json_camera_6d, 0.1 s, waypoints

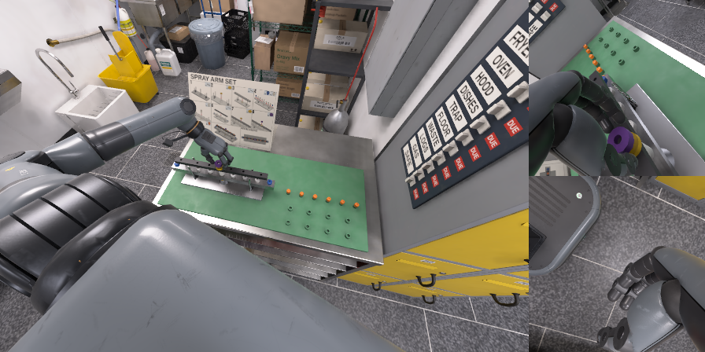R 272 725 626, -40 90 16, 31 -3 95, 32, tips 17 23 124, 26 71 125, 6 71 124, -15 71 121. L -173 -50 727, 1 54 84, -95 -26 18, 36, tips 17 -20 123, 26 -73 125, 6 -72 124, -13 -40 61. Base. Head 31 57. Camera 1619, 0 -54 -84
{"right": {"position": [0.272, 0.725, 0.626], "rotation": [-0.864, -0.427, 0.267, 0.311, -0.034, 0.950], "gripper": 0.032, "thumb": [0.017, 0.023, 0.124], "index": [0.026, 0.071, 0.125], "middle": [0.006, 0.071, 0.124], "ring": [-0.015, 0.071, 0.121]}, "left": {"position": [-0.173, -0.050, 0.727], "rotation": [-0.319, 0.803, -0.504, -0.948, -0.263, 0.180], "gripper": 0.036, "thumb": [0.017, -0.020, 0.123], "index": [0.026, -0.073, 0.125], "middle": [0.006, -0.072, 0.124], "ring": [-0.013, -0.040, 0.061]}, "base": [0.000, 0.000, 0.000], "head": [0.533, 1.001]}

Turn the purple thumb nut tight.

{"right": {"position": [0.273, 0.725, 0.626], "rotation": [-0.867, -0.422, 0.267, 0.311, -0.038, 0.950], "gripper": 0.031, "thumb": [0.017, 0.023, 0.124], "index": [0.026, 0.071, 0.124], "middle": [0.006, 0.070, 0.125], "ring": [-0.015, 0.071, 0.121]}, "left": {"position": [-0.173, -0.051, 0.728], "rotation": [0.278, 0.811, -0.515, -0.961, 0.240, -0.141], "gripper": 0.036, "thumb": [0.017, -0.021, 0.123], "index": [0.026, -0.074, 0.125], "middle": [0.006, -0.073, 0.124], "ring": [-0.013, -0.040, 0.065]}, "base": [0.000, 0.000, 0.001], "head": [0.524, 0.997]}
